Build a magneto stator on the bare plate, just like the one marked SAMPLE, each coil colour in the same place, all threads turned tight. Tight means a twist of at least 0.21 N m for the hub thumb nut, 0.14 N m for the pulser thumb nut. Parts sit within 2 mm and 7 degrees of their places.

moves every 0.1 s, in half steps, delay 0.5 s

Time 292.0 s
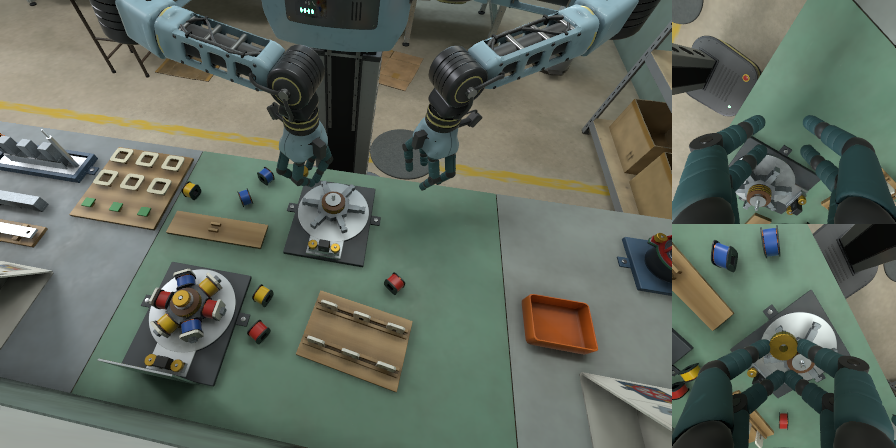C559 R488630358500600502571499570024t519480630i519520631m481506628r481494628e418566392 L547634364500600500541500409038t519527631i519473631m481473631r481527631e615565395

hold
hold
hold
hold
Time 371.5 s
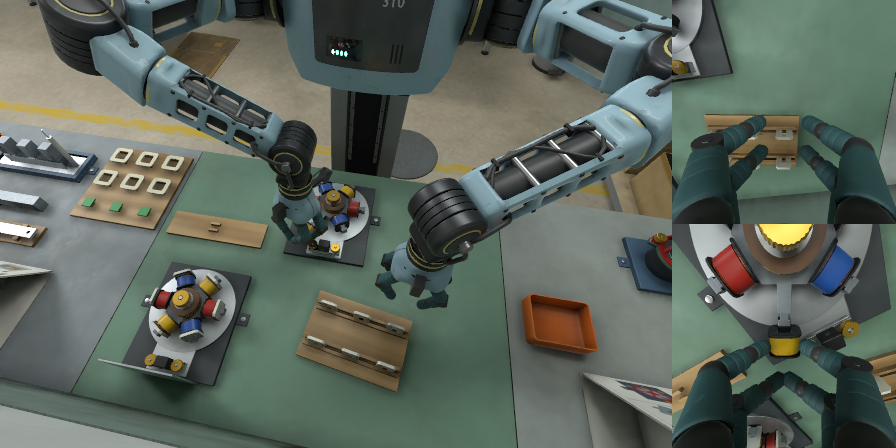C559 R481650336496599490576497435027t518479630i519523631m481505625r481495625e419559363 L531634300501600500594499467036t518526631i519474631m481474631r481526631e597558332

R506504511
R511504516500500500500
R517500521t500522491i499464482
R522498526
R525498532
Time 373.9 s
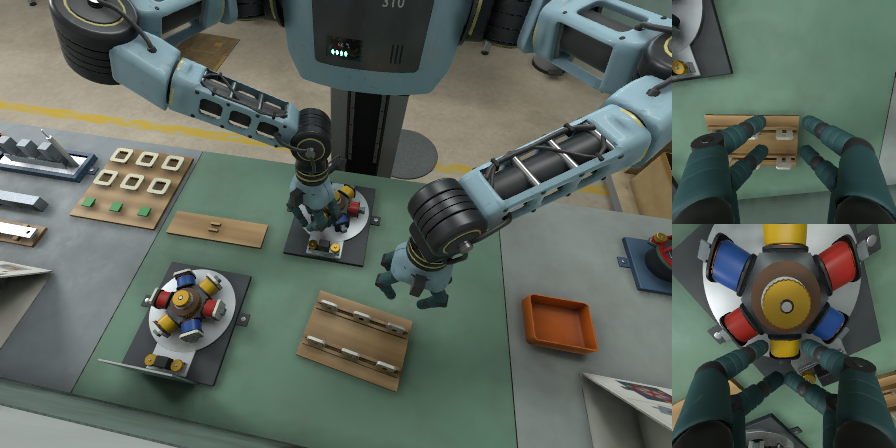C559 R488650345496599491576497435033t518476630i519526631m481508626r481492626e423561360 L531634300500600500594500467036t518526631i519474631m481474631r481526631e597558332

R520454378502474502500t500499500m500506502r500494502 L599510484500502502500
R522468359502470502500m500505501r500495501 L579518486
R522482350500468502500m500504501r500496501 L545518493
R520496351498466502500 L518510498500500498500
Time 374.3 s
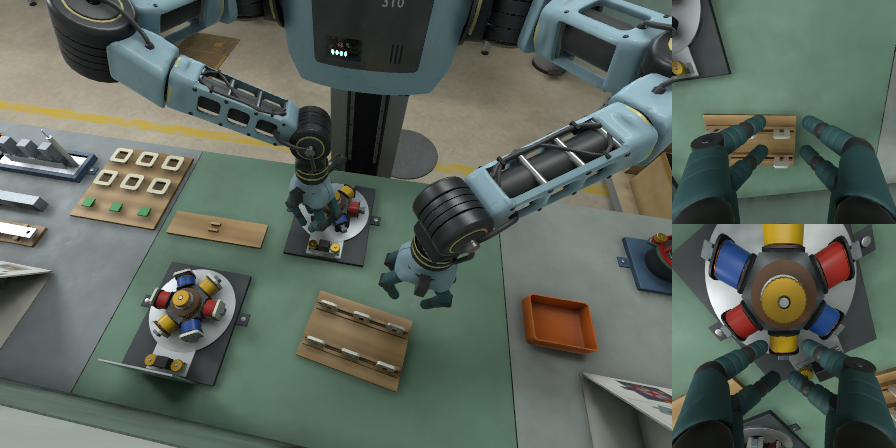C559 R488648343496599491576497436033t518476630i519525631m481514627r481486627e423559361 L533633299500600500594500467036t518526631i519474631m481474631r481526631e599558333

R519510363498468502500m500502501e577536466 L504502501
R517524382498472502500
R511534416498480500500
R506540450496488501500
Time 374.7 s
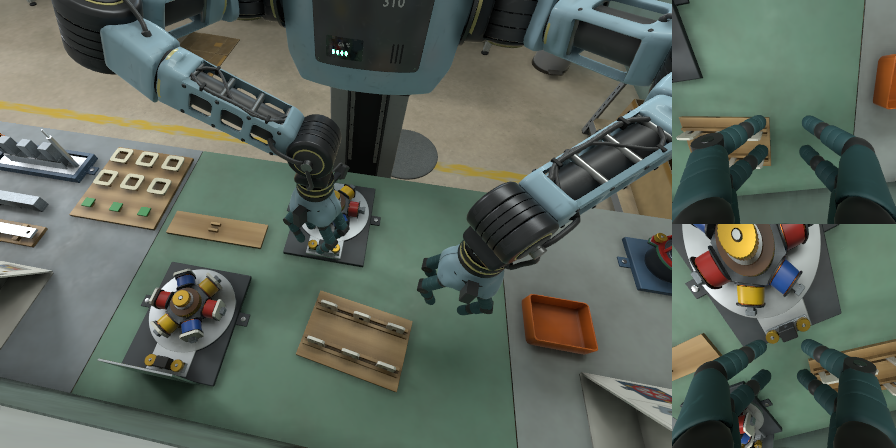C559 R491639323497600492585499448035t518474631i519526631m481524630r481476630e430558357 L549633296499600500594501466036t518526631i519474631m481474631r481526631e611559339

R502530479
L496498503
hold
hold
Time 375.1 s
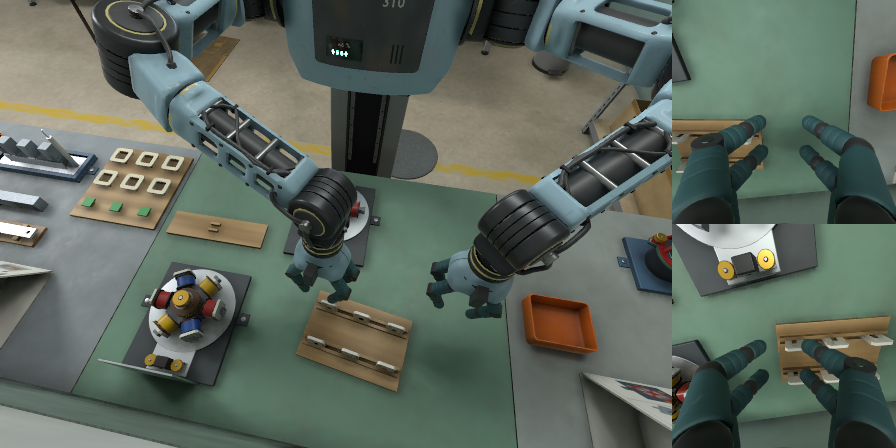C559 R494640302497600493592500462035t518474631i519526631m481526631r481475631e439562353 L551634296500600500594500466036t518526631i519474631m481474631r481526631e611559339

R498500502
hold
R498506502
R498518502
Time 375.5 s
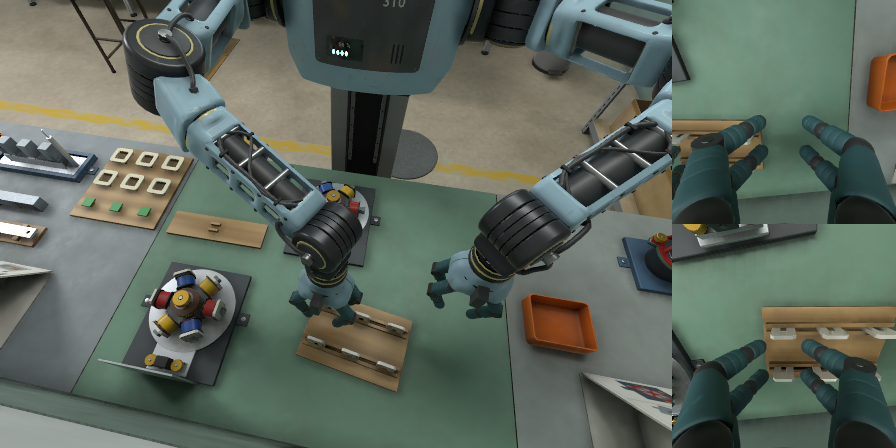C559 R495646296497600491594500467035t518474631i519526631m481526631r481475631e444567351 L551634296500600500594500466036t518526631i519474631m481474631r481526631e611559339

R496528503
R496532503
R498526500
R498520502
R498512502t500505500i500490500m500490500r500509500
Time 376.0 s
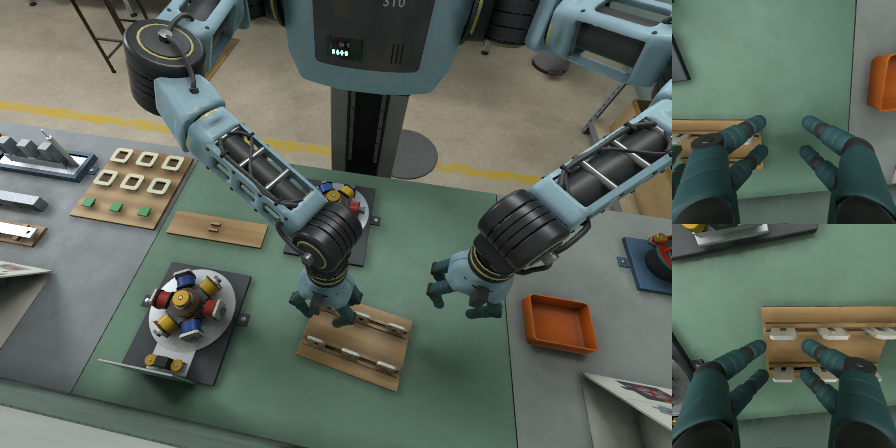C559 R495646296497600491594500467035t518474631i519526631m481526631r481475631e444567351 L551634296500600500594500466036t518526631i519474631m481474631r481526631e611559339

R498506502
Rt500505500i500495500m500495500r500504500
Rt500499500i500501500m500496500r500504501
Rt500509497i500486495m500488495r500511496
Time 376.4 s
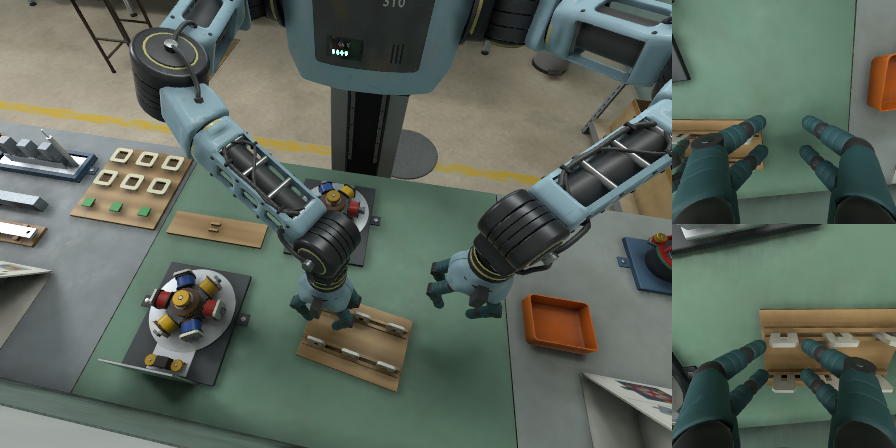C559 R495651295497600491594500467035t518474631i519526631m481526631r481475631e445571351 L551634296500600500594500466036t518526631i519474631m481474631r481526631e611559339

Rt500518493i500472488m500476488r500523489
Rt500524490i500464481m500470482r500529483
Rm500479487r500521487
Ri500464481m500481489r500519489
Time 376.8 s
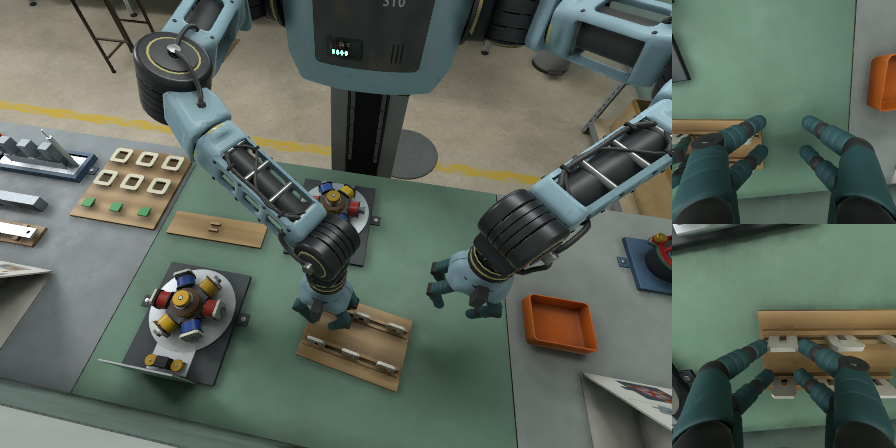C559 R495652295497600491594500467029t518477631i519522632m481518631r481482631e445571351 L551634296500600500594500466036t518526631i519474631m481474631r481526631e611559339

hold
hold
R496498503
hold
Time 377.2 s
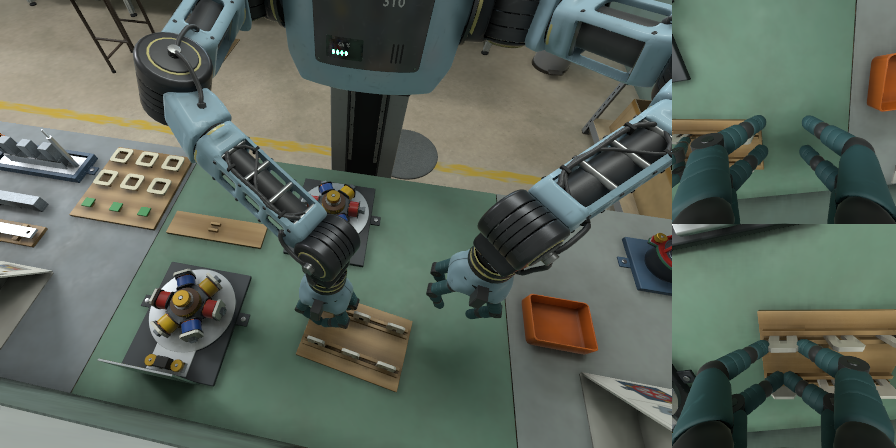C559 R495653295497600491594500467025t518479630i519520631m481505626r481494626e445571351 L551634296500600500594500466036t518526631i519474631m481474631r481526631e611559339

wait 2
R500470510500496500500
R505444524500490500500e486462503
R512422561500472500500
R523422601500454498500
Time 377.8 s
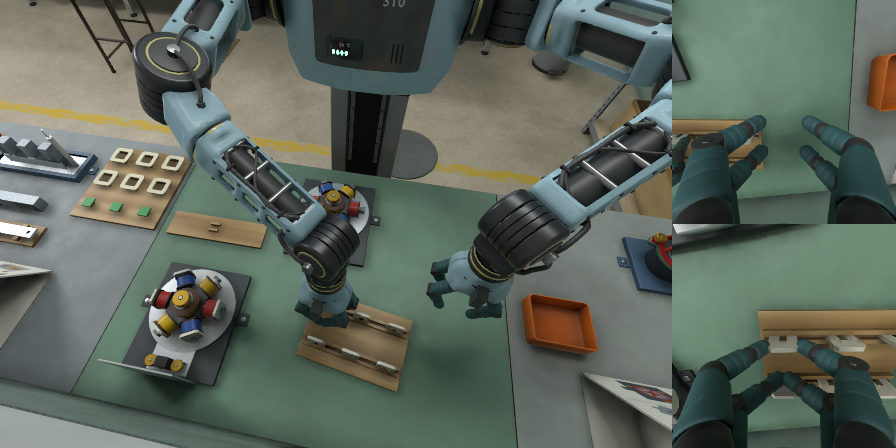C559 R495653295497600491594500467025t518479630i519520631m481504626r481494626e445571351 L551634296500600500594500466036t518526631i519474631m481474631r481526631e611559339

R530432637500436498500
R536448656502428498500e448452525
R537472660502426498500e461466520
R535494650504432497500e476480513
R526518615504448497500
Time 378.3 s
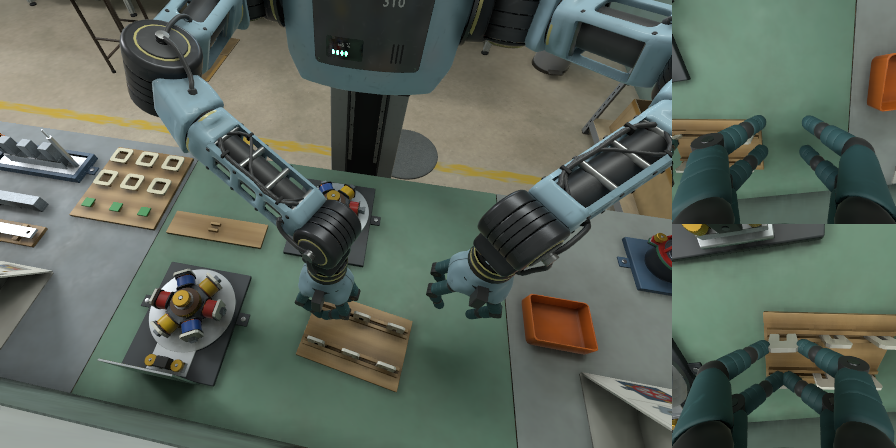C559 R496644301498599490597500475025t518479630i519520631m481504626r481494626e440563353 L551634296500600500594500466036t518526631i519474631m481474631r481526631e611559339

R515532574504466499500
R508530537
R501518516502492500500
hold
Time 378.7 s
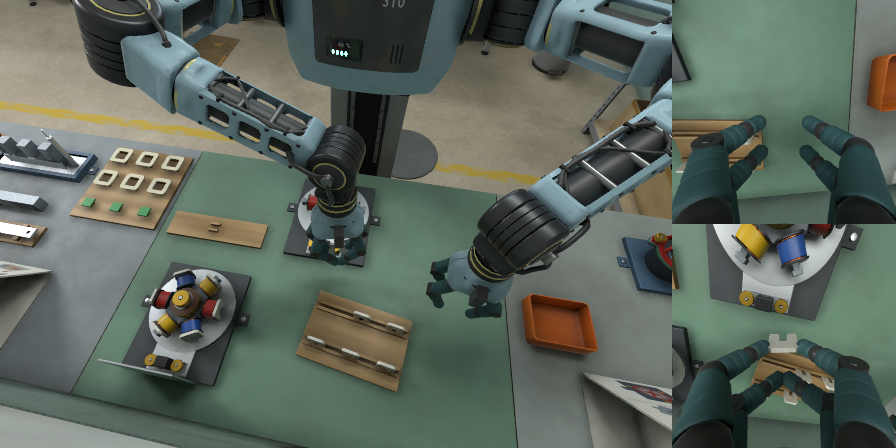C559 R502636325503599489599499514025t518479630i519520631m481504626r481494626e432557356 L551634296500600500594500466036t518526631i519474631m481474631r481526631e611559339

hold
hold
R501506504
R503510504500502500500
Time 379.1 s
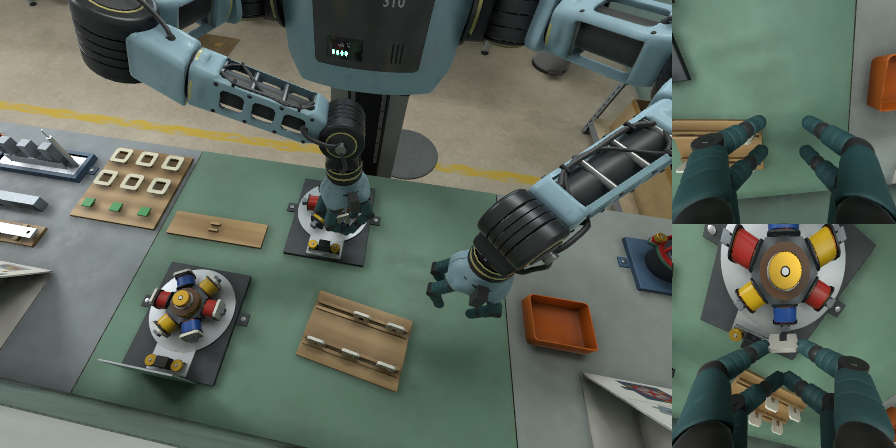C559 R505640337505599491594498533025t518479630i519520631m481504626r481494626e432558356 L551634296500600500594500466036t518526631i519474631m481474631r481526631e611559339

R501514506
R500512508
R498512509
R498512509
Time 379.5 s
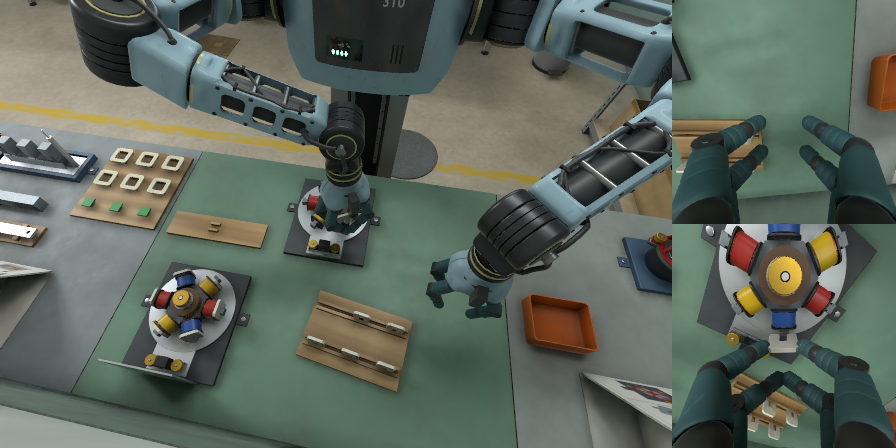C559 R505641337506599492594497534025t518479630i519520631m481504626r481494626e432559356 L551634296500600500594500466036t518526631i519474631m481474631r481526631e611559339

R497516505
R498522502
R498524502
R498522502
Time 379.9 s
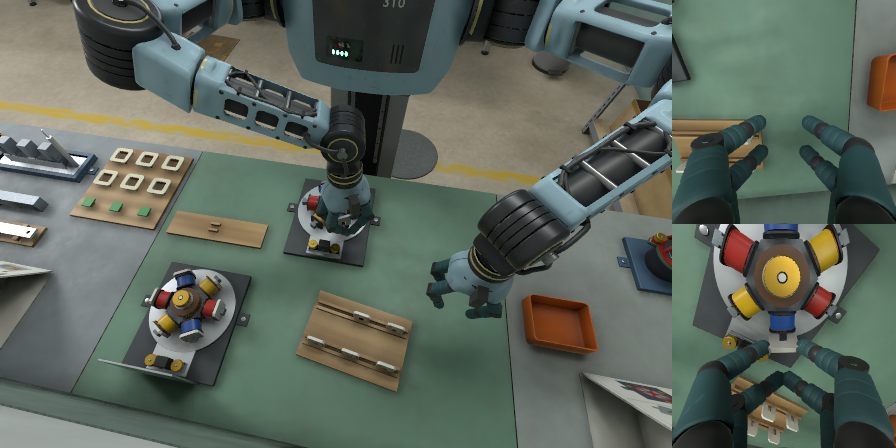C559 R505643338505600492594498533025t518479630i519520631m481504626r481494626e433560356 L551634296500600500594500466036t518526631i519474631m481474631r481526631e611559339

R498516502
hold
R498504502
hold
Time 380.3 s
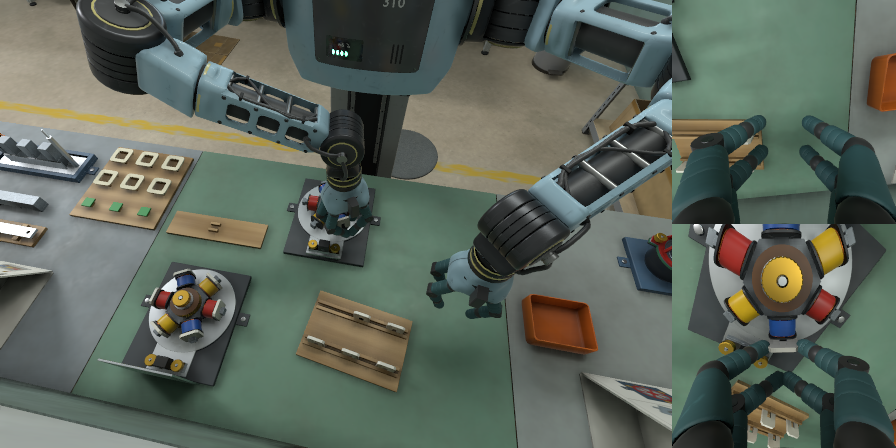C559 R505646338505600492594498533025t518479630i519520631m481504626r481494626e433561355 L551634296500600500594500466036t518526631i519474631m481474631r481526631e611559339

hold
Rt500512497i500480493m500490495r500510495
Rt501500500i500500501m500499500r500499500
Rt500498500i500502500m500502500r500498500
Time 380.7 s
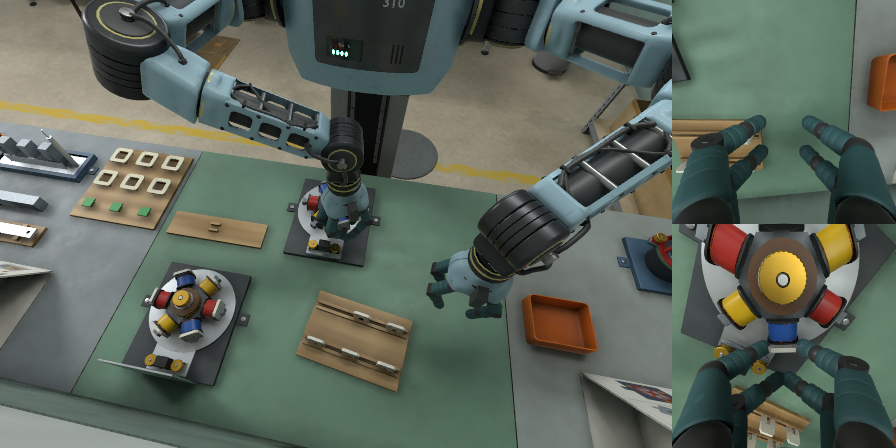C559 R505649338506600492594498533025t518479630i519520631m481504626r481494626e434563355 L551634296500600500594500466036t518526631i519474631m481474631r481526631e611559339

Rt500496500i500504500m500504500r500496500
Rt500494500i500505499m500513502r500489502
Rt500494500m500515503r500486503
Rt500498500m500514503r500487503
Rt500502500i500501500m500510502r500491502
R500488498r500494501 L505492497500492500500
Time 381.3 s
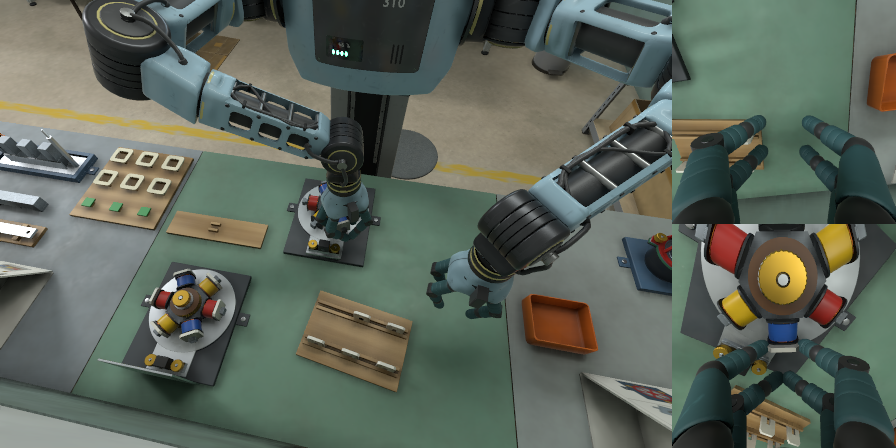C559 R505649338505600492594498533030t518476630i519523632m481506627r481492627e434563355 L551634296500600500594500466036t518526631i519474631m481474631r481526631e611559339

R500466492498504500500t500502501m500504501 L513478485500476500500
R503450467496514499500i500497499m500499500r500501500 L530474467500450500500
R508442431494530499500t500504499i500491498m500493499r500508499e512472500 L547484450500422500500
R511450394490544500500t501500500i500499500m500501501r500499501 L554502444500412500500e500502500
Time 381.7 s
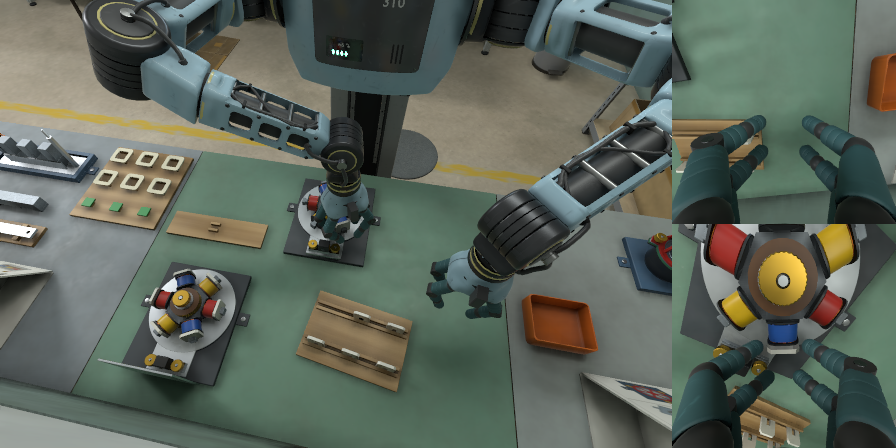C559 R505649338505600492594498533039t518471630i519527631m481521630r481478630e434563355 L551634296500600500594500466036t518526631i519474631m481474631r481526631e611559339

R514462370488554500500t500499500i500502501m500503501 L547518452500424500500
R516478360486558501500 L534520466498448498500
R515490356484560501500 L517514484500472498500
R515504364484558503500
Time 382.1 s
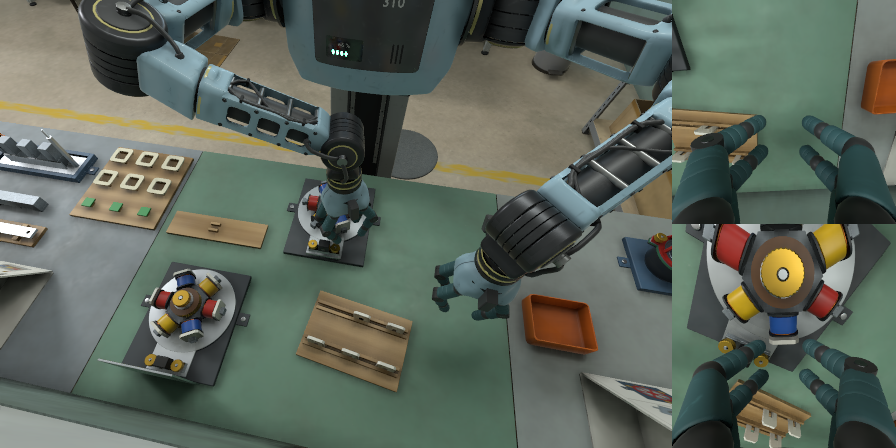C559 R505644335505599490596498529035t518474631i519526631m481524630r481475630e434560355 L554631292500600500598500483036t518526631i519474631m481474631r481526631e612558340

R513518377486554503500
R511532404488544502500e585542487
R507540435490528502500e566536493
R503536467492514502500
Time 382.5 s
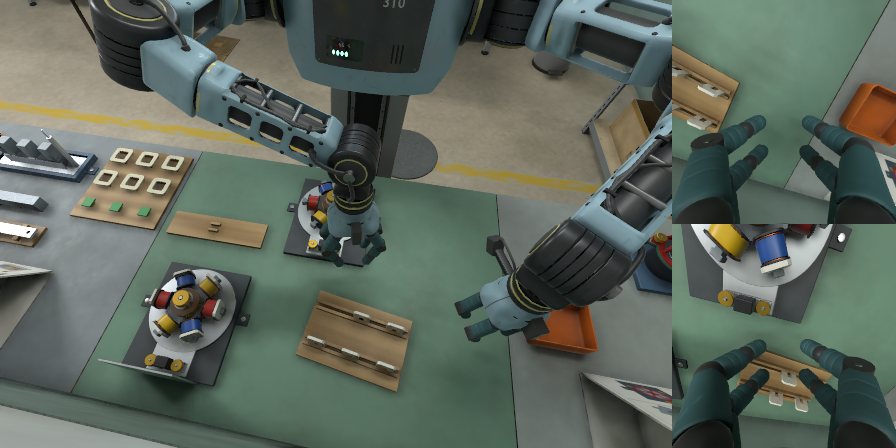C559 R508638313501599484600499500035t518474631i519525631m481525631r481475631e443560352 L561634284500600500597500523036t518526631i519474631m481474631r481526631e611559339

hold
R498510498
hold
R498500502500500500500
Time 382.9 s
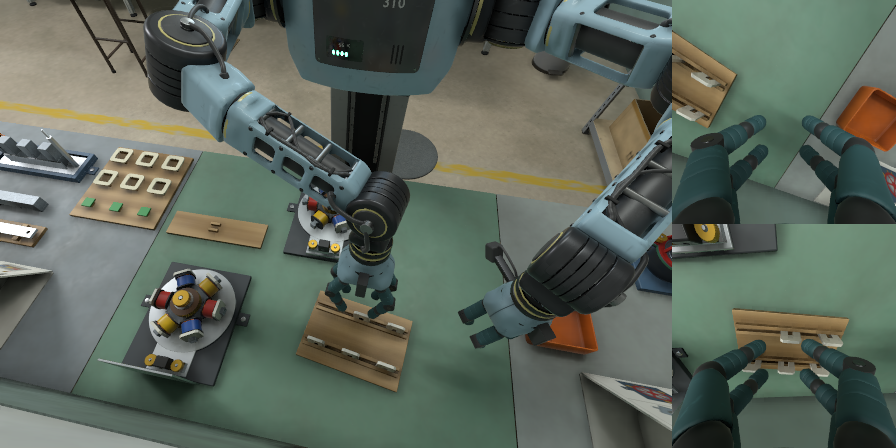C559 R510641294493598479596500471036t518474631i519526631m481526631r481474631e456566350 L562634284500600500597500526036t518526631i519474631m481474631r481526631e611559339

hold
hold
R499512504
R499524504
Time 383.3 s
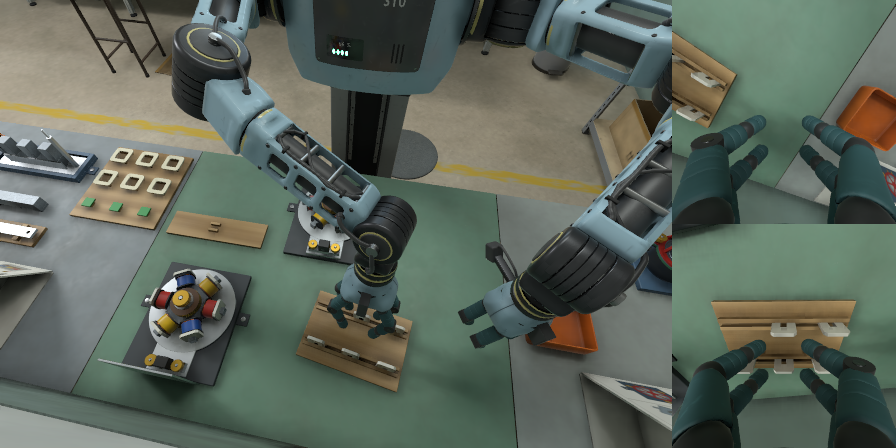C559 R510645290492597477594500467036t518474631i519526631m481526631r481474631e458568350 L561634284500600500597500526036t518526631i519474631m481474631r481526631e611559339

R499532504
R498530502
R498524502
R496516503t500506500i500495500m500495500r500506500
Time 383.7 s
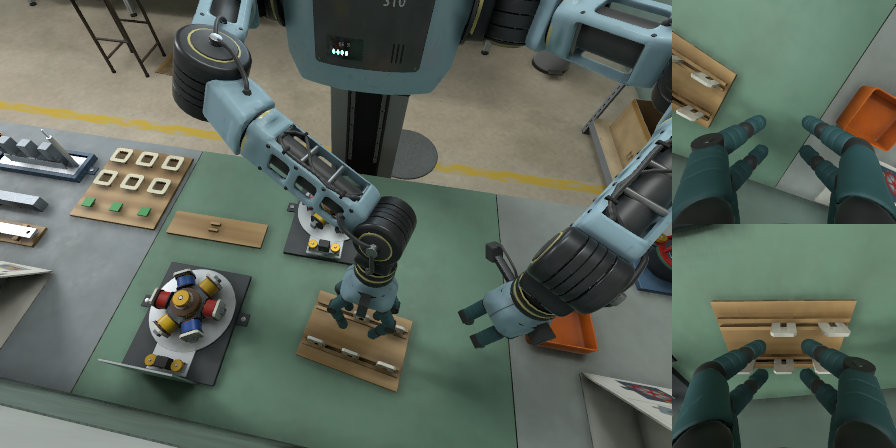C559 R510645290492597477594500467036t518474631i519526631m481526631r481474631e459568350 L562634284500600500597500526036t518526631i519474631m481474631r481526631e611559339

R496510503t500510500
Rt500505500i500495500m500495500
R498502502t500499500i500499500m500495500r500506500
Rm500495500
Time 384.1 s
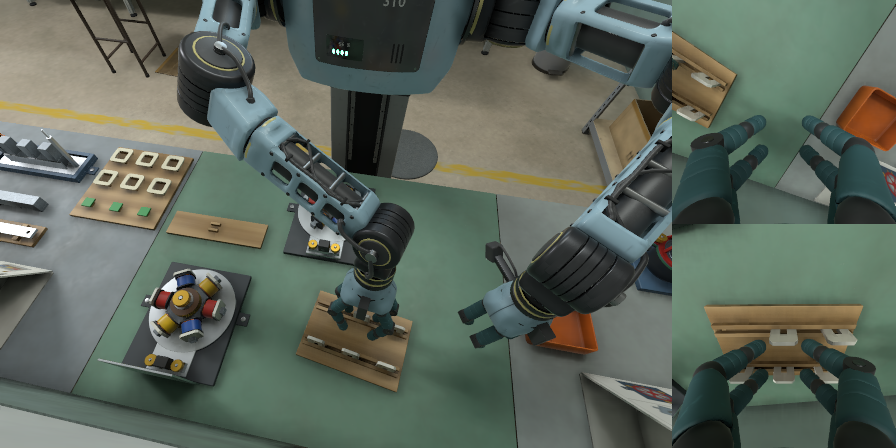C559 R510649291492597477594500467036t518474631i519526631m481526631r481474631e459570350 L561634284500600500597500526036t518526631i519474631m481474631r481526631e611559339

Rt500507498i500492498m500494498r500507498
Rt500517494i500479492m500482492r500518492
Rt500524490i500467485m500472485r500528484
Rt500524489i500464481m500474485r500525484
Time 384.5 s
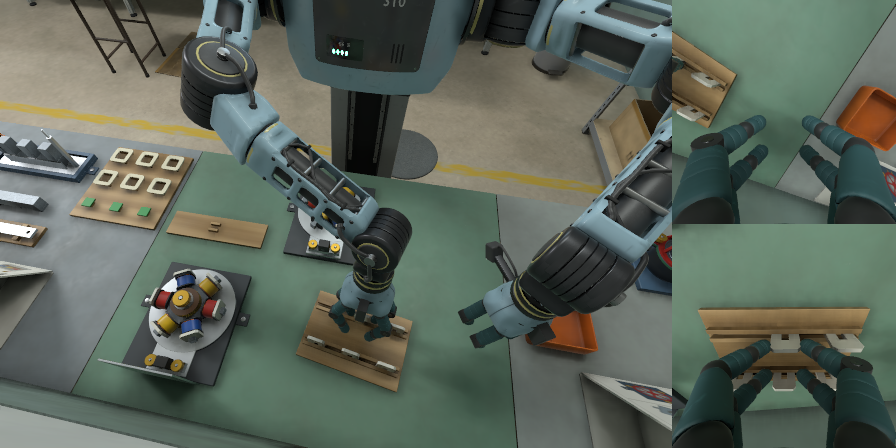C559 R510652291492597477594500467029t518479631i519524632m481521631r481480631e460572350 L561634284500600500597500526036t518526631i519474631m481474631r481526631e611559339

R497486507i500463481m500481489r500519489
R494460511500502500500t500523490r500518489
R481440537500508500500
R462428573500516498500e430432506
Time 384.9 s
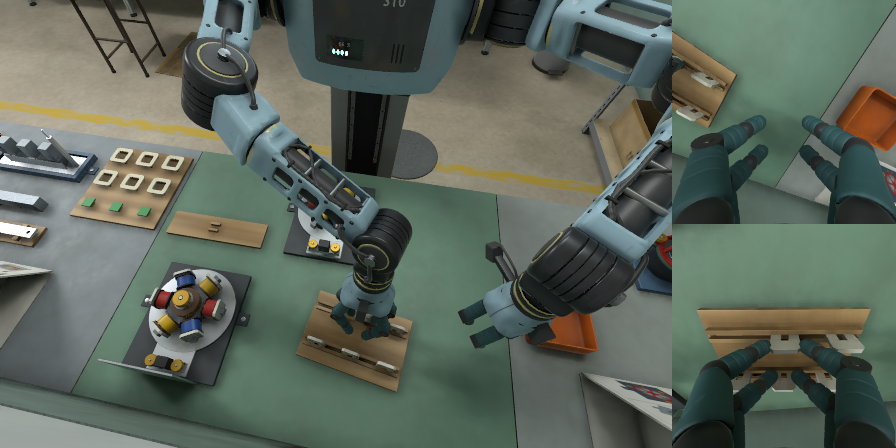C559 R510652291492597477594500467027t518480631i519523631m481513629r481488629e460572350 L562634284500600500597500526036t518526631i519474631m481474631r481526631e611559339

R443432612500522498500e404420518
R430442637500528498500
R425456650500530498500
R422468657502532500500
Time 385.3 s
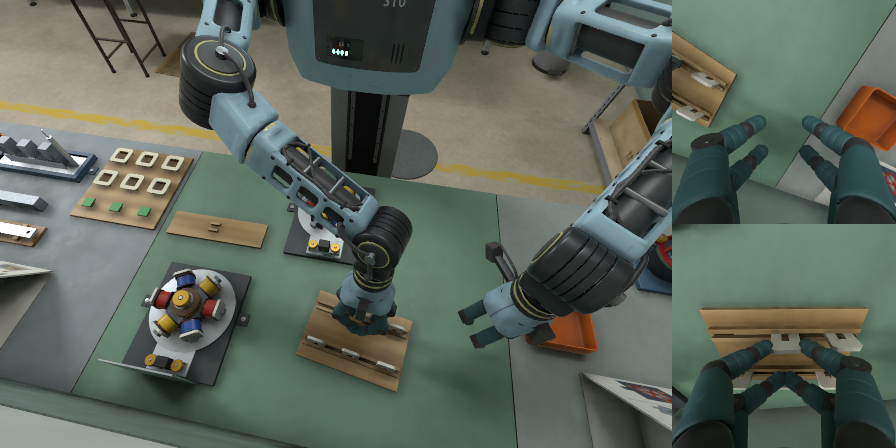C559 R510650291492597477594500467025t518481630i519523631m481505626r481495626e459571350 L562634284500600500597500526036t518526631i519474631m481474631r481526631e611559339

R424482655502532500500e415460542
R426498648502532500500e426472540
R439516623502526500500e447488529
R458532586502518500500
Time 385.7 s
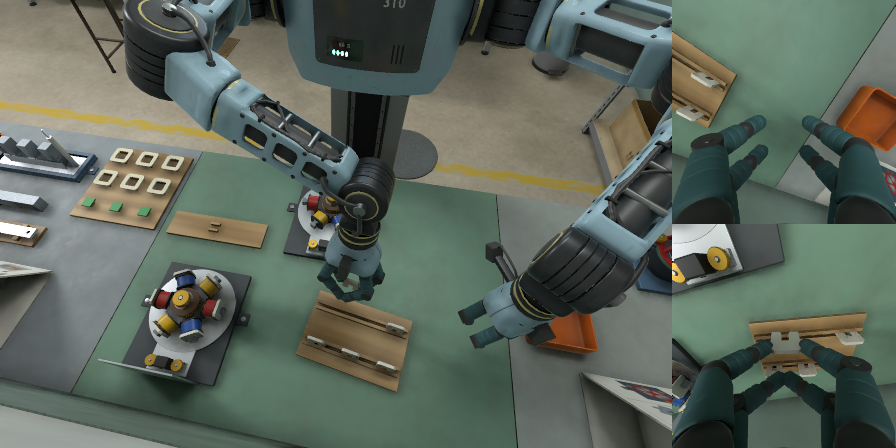C559 R501638309490597477589498455025t518481630i519523631m481505626r481495626e440556354 L561634284500600500597500526036t518526631i519474631m481474631r481526631e611559339

R478534550
hold
R496510511502502502500
hold
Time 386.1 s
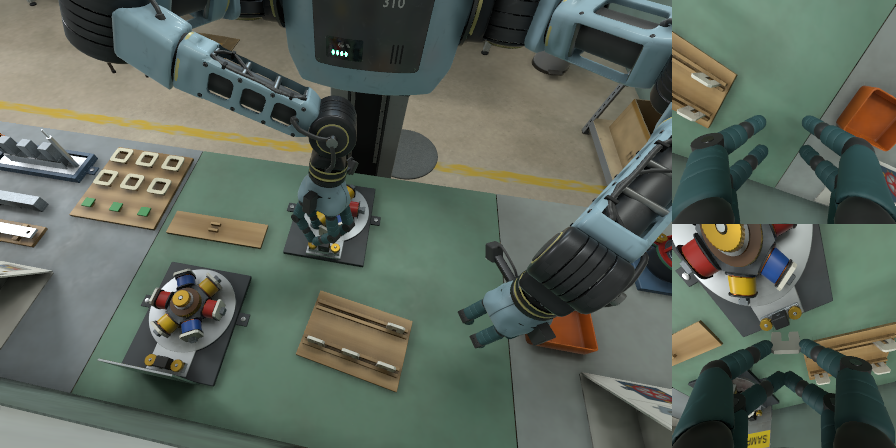C559 R489635333487597478580497440025t518481630i519523631m481505626r481495626e427551360 L561634284500600500597500526036t518526631i519474631m481474631r481526631e611559339

hold
hold
R498506502500502498500t501522491m500482489
R498510502
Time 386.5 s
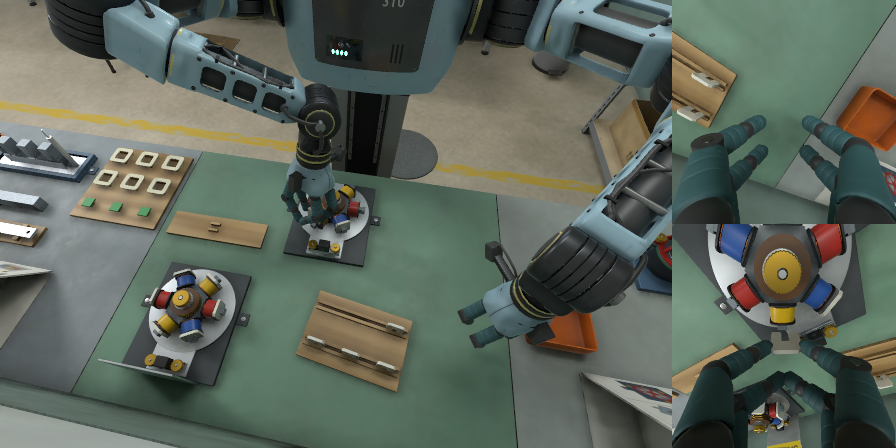C559 R485640341486597479577497436025t518481630i519523631m481505626r481495626e425552361 L561634284500600500597500526036t518526631i519474631m481474631r481526631e611559339

R499514504
R502512508500502498500
R504512507
R503512505
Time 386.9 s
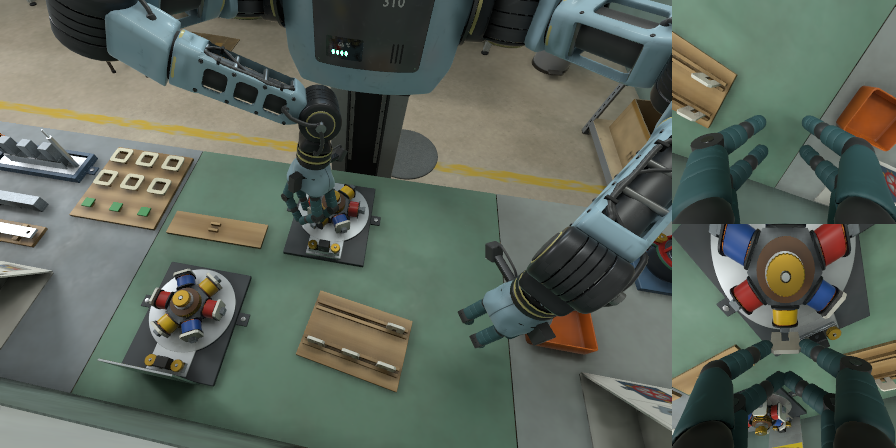C559 R485641342486597480576498435025t518481630i519523631m481505626r481495626e426552361 L561634284500600500597500526036t518526631i519474631m481474631r481526631e611559339

R501516504
R498522502
R498524502
R498522502
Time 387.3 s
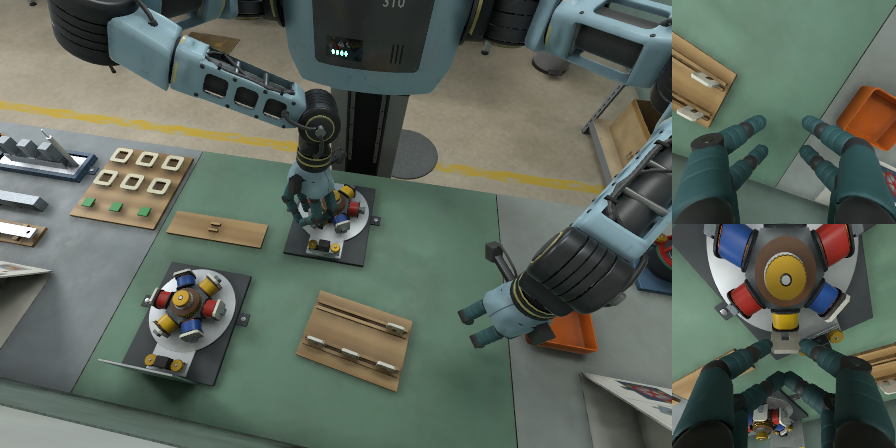C559 R485643342486597480575497434025t519481630i519523631m481505626r481495626e426554360 L561634284500600500597500526036t518526631i519474631m481474631r481526631e611559339

R498516502
hold
hold
hold
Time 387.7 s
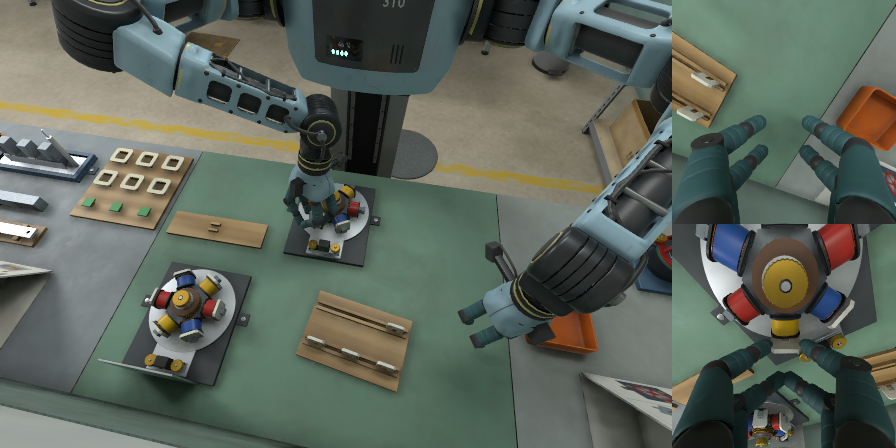C559 R486646342487597480575497434025t519481630i519523631m481505626r481495626e426556359 L561634284500600500597500526036t518526631i519474631m481474631r481526631e611559339

Rt499517494i501471487m500487492r500514492
Rt500506498i500490497m500495498r500505498
Rt500499500i500501500m500501500r500499500
Rt501497500i500503500m500503500r500497500
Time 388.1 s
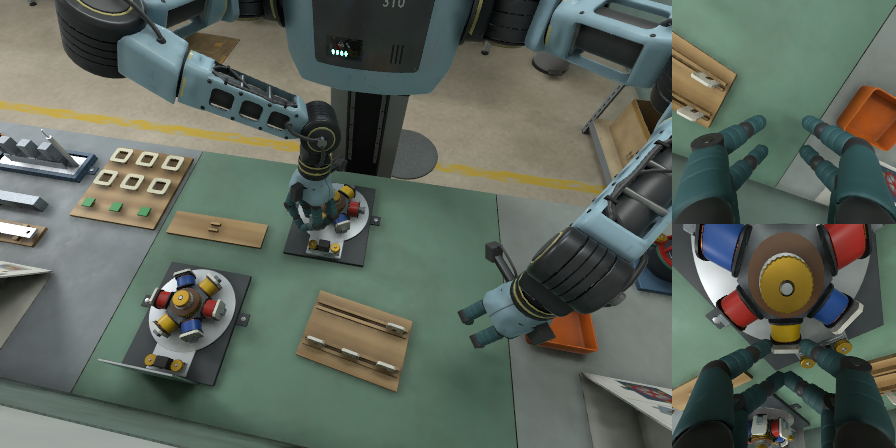C559 R485648342487597480575497434025t519481630i519523631m481505626r481495626e427557359 L561634284500600500597500526036t518526631i519474631m481474631r481526631e611559339

Rt500495500i500504500m500504500r500495500
R500500502t500493501i500505500m500513503r500486503
Rt500495501m500515504r500485504
Rt500498500i500499499m500513503r500487503
R498496500m500509502r500492502 L496494503
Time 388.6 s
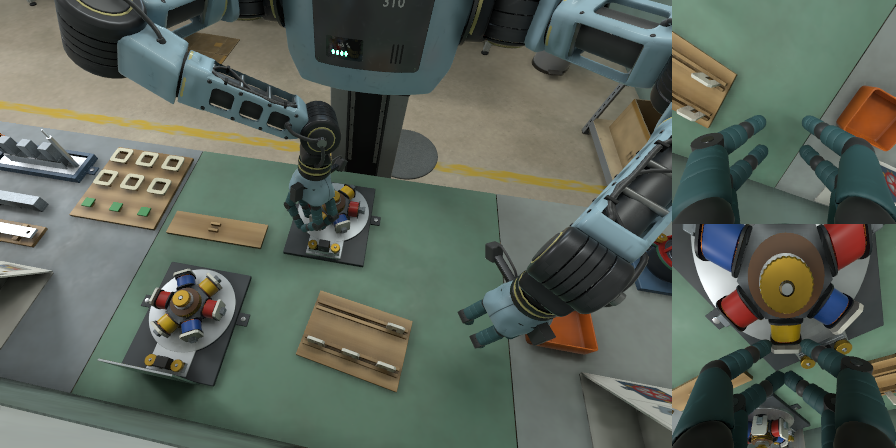C559 R485648342487597480575497434029t519480630i519525631m481507627r481493627e427557359 L561634284500600500597500526036t518526631i519474631m481474631r481526631e611559339

R494472493500498500500i500497500r500495501 L488480502498506500500
R489446478502494498500 L470466504496514501500
R473426440509484494500 L434470505494532499500
R459422402514476491500e453472538 L395486507492550500500
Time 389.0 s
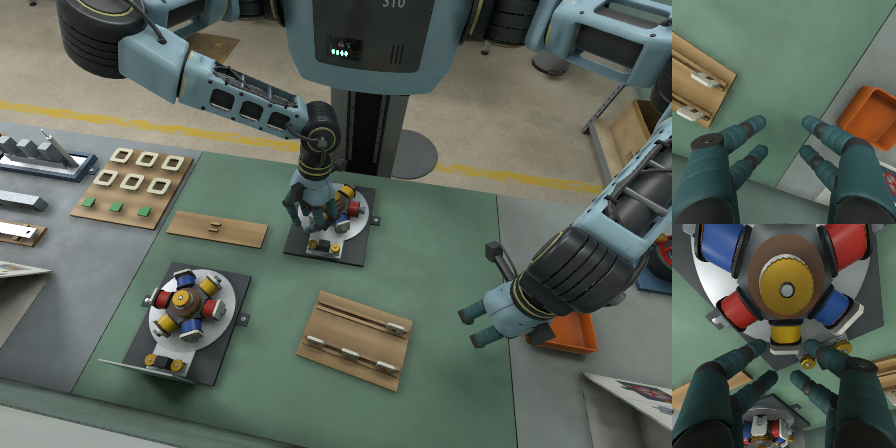C559 R486648342487597480575497434040t519473631i519529631m481519629r481481630e427557359 L561634284500600500597500526036t518526631i519474631m481474631r481526631e611559339

R446432368520468490500e463488528 L367514507490564500500e418502460
R441444353522464489500e486506509 L356538505488568500500e410512457
R441464353522464489500e506522489 L369558507488562502500e411524463
R446482364521466492500 L391568508490552502500e423532471
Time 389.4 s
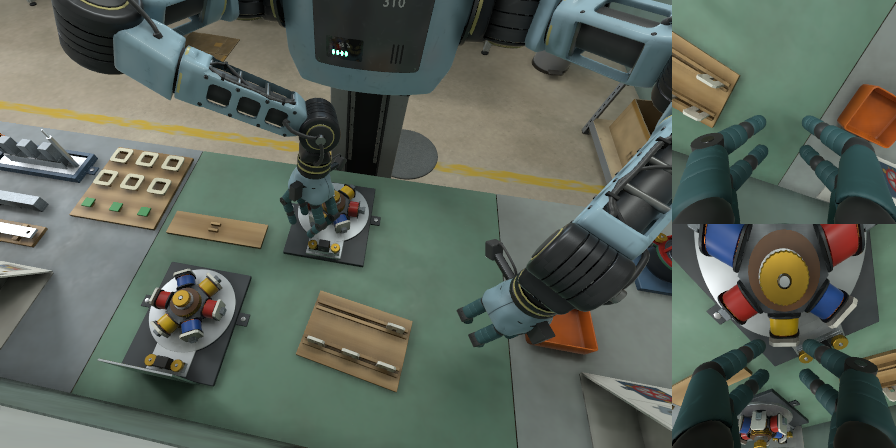C559 R485643340487597480577497436037t519474631i519527631m481525631r481475631e423554361 L559631284500600499598500522036t518526631i519474631m481474631r481526631e610558338

R460506396515472495500 L428564509495536503500
R473522430509480496500 L458554506496522503500
R486522464 L484536503
L495518503
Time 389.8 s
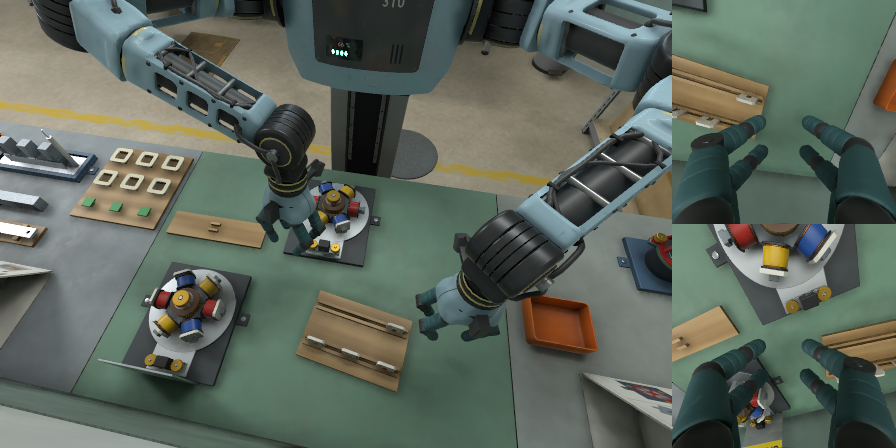C559 R477632319496599491586499450036t519474631i519526631m481526631r481474631e419554364 L538634284499600494599500487036t518526631i519474631m481474631r481526631e596559332

hold
hold
hold
hold
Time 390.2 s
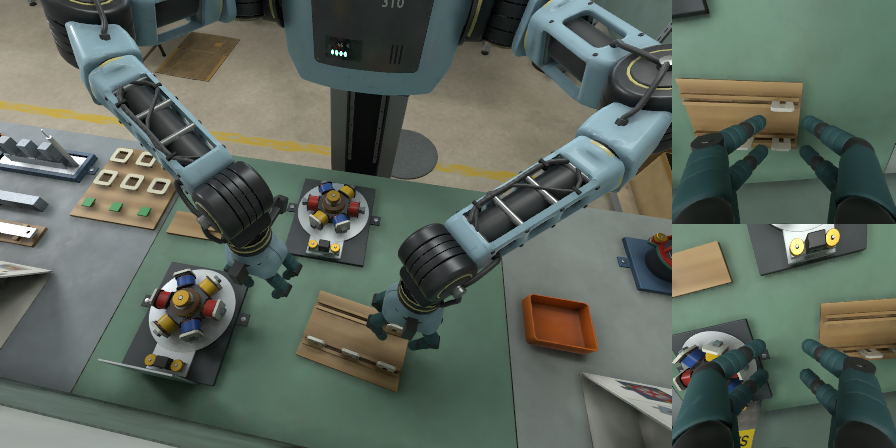C559 R470633302501600500593500463036t519474631i519526631m481526631r481474631e424559360 L526644285497600491594500467036t518526631i519474631m481474631r481526631e589564329

hold
hold
R502500502
hold
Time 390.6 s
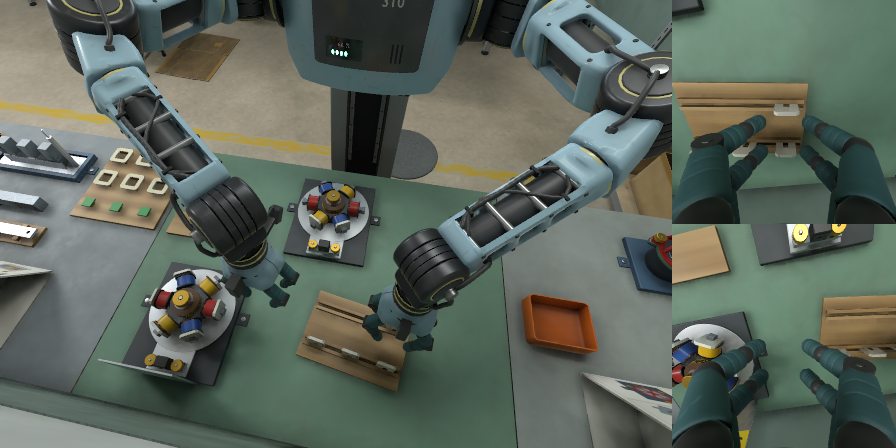C559 R469634301501600500593499464036t519474631i519526631m481526631r481474631e424559360 L525645285496599491594500467036t518526631i519474631m481474631r481526631e589565329

hold
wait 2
L502512502
L504524499
L504532499
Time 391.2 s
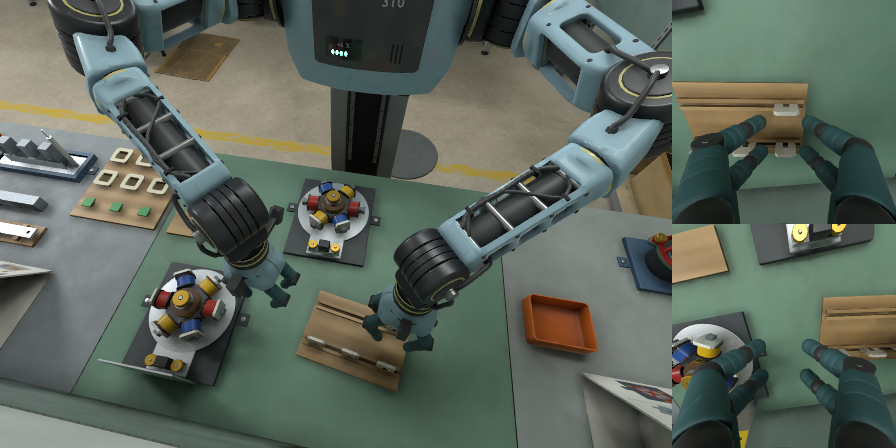C559 R470634301500600500593500464036t519474631i519526631m481526631r481474631e424560360 L526645285496599491594500467036t518526631i519474631m481474631r481526631e589565329

L502532500
L500526502
L500518502t500494500i500505500m500505500r500495500
Lt500490500i500510500
L501504504t500495500m500505500
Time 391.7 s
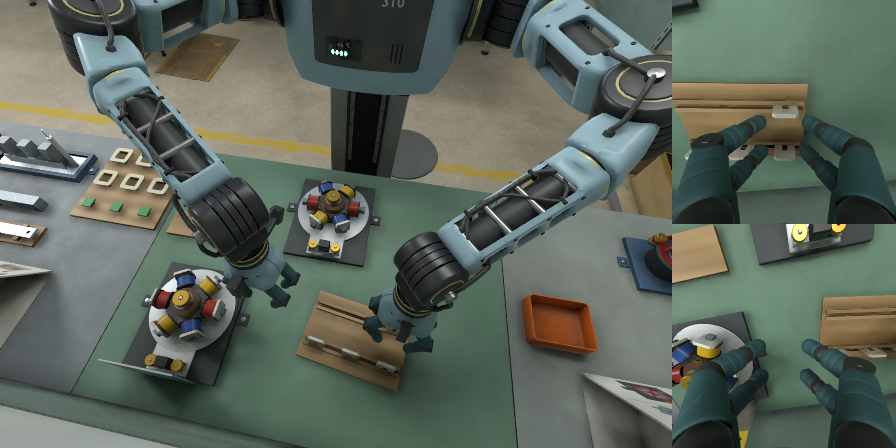C559 R470634301500600500593499464036t519474631i519526631m481526631r481474631e424560360 L526648285496599491594500467036t518526631i519474631m481474631r481526631e588565329

Lt500501500i500499500m500505500r500495500
Lm500505500
L500502502r500496500
Lt500490497i500516496m500511496r500489496
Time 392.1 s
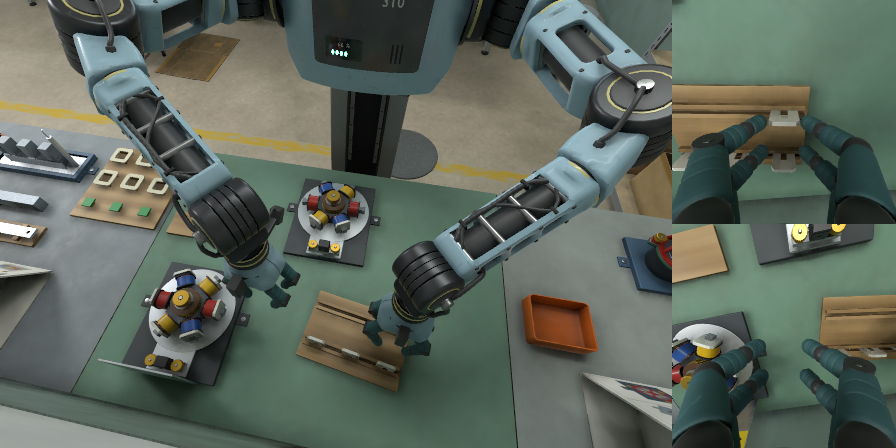C559 R470634301500600500593500464036t519474631i519526631m481526631r481474631e424560360 L526652285496599491594500467029t518522631i519477631m481477631r481523631e588568329

Lt500481493i500529489m500522489r500478489
R501498504 Lt500475489i500536482m500529483r500471483
L497486505500502498500m500521487r500479487
L494464511500506498500i500536482r500482490
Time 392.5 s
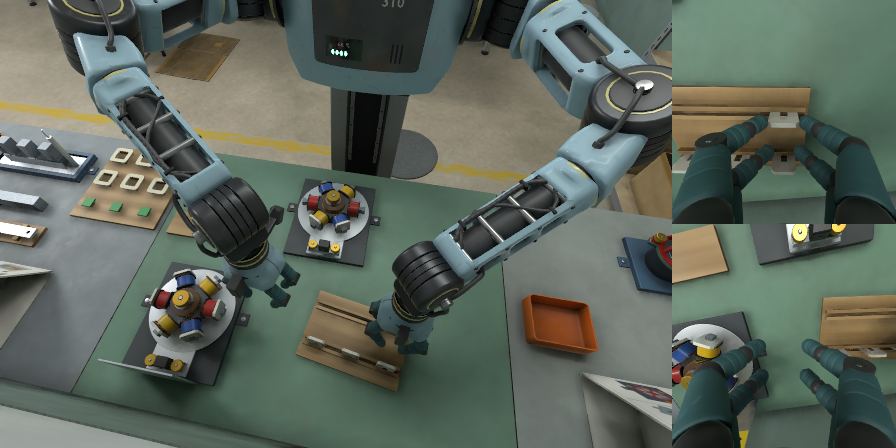C559 R470634301500600500593500464036t519474631i519526631m481526631r481474631e424560360 L526653285496599491594500467031t518523631i519476631m481483631r481518631e588568329

L479444535500520500500m500518490e502468502
L453438571500538502500e500464502
L430442606500558502500e492464502
L415452632500570502500e475468499
